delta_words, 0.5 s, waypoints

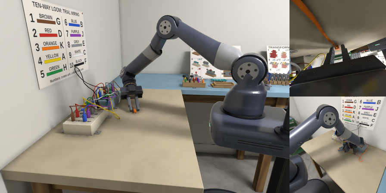R -52 334 812, 19 60 -77, 97 -1 24, 24. Base. Camera 349, 0 32 95, 100 1 0

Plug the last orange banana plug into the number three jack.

R right 0 tipaway 0 close 24 B500500500
